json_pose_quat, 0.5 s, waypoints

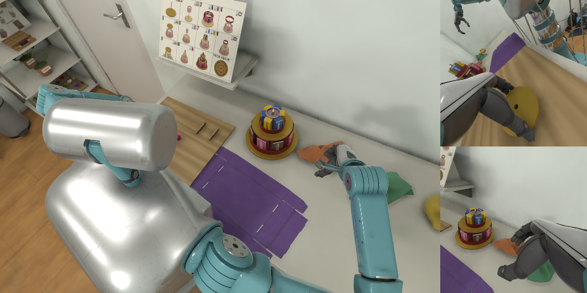R 476 -261 293, -4 42 -91, 99 10 0, 61, tips 15 9 124, 21 85 125, 4 85 125. L 278 441 46, 1 -2 -100, -21 98 -2, 93, tips 15 8 124, 22 -101 126, 4 -99 125. Base. Camera 36 -333 990, 35 44 -83, 65 -75 -12
{"right": {"position": [0.476, -0.261, 0.293], "rotation": [0.160, -0.653, -0.726, -0.145], "gripper": 0.061, "thumb": [0.015, 0.009, 0.124], "index": [0.021, 0.085, 0.125], "middle": [0.004, 0.085, 0.125]}, "left": {"position": [0.278, 0.441, 0.046], "rotation": [0.003, -0.104, 0.994, -0.010], "gripper": 0.093, "thumb": [0.015, 0.008, 0.124], "index": [0.022, -0.101, 0.126], "middle": [0.004, -0.099, 0.125]}, "base": [0.000, 0.000, 0.000]}

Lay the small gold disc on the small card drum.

{"right": {"thumb": [0.014, 0.009, 0.124], "index": [0.020, 0.085, 0.125]}, "left": {"position": [0.331, 0.380, 0.107], "rotation": [0.005, -0.181, 0.983, -0.010], "gripper": 0.078, "thumb": [0.015, -0.003, 0.127], "index": [0.021, -0.095, 0.127], "middle": [0.004, -0.095, 0.125]}}
